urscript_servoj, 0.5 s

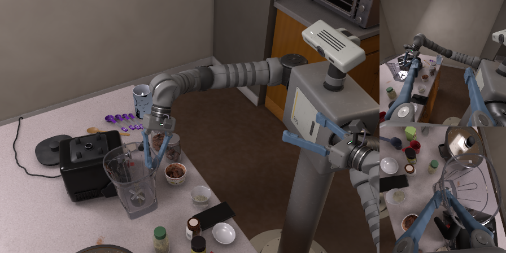R joints 88 12 -59 72 -136 102 -76, 676 49 250, 33 45 -83, 91 8 40, 5. L joints 22 66 46 135 -66 81 -27, 270 238 468, 37 -92 -12, -93 -37 -7, 124. Camera 785 959 1221, -19 -72 -67, -96 27 -2
servoj([1.5330, 0.2122, -1.0235, 1.2575, -2.3650, 1.7805, -1.3320]) # right
rq_move(246) # right
servoj([0.3888, 1.1603, 0.8052, 2.3493, -1.1514, 1.4199, -0.4660]) # left
rq_move(0) # left

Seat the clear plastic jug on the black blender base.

servoj([1.5368, 0.2200, -1.0247, 1.2762, -2.3693, 1.7711, -1.3223]) # right
rq_move(255) # right
servoj([0.3891, 1.1601, 0.8062, 2.3498, -1.1513, 1.4201, -0.4651]) # left
